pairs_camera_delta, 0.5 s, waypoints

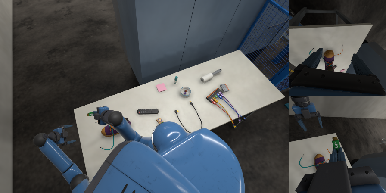R -295 102 978, -67 -4 74, -6 -99 -11, 6. L -499 253 1108, 31 7 95, -27 -95 15, 94. Base. Camera 1250, -4 -49 -87

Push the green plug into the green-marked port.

R: position x=+0 y=+0 z=+0 grip=-6 | L: position x=+0 y=+0 z=+0 | base forward=-14 left=-18 turn_left=-3.3
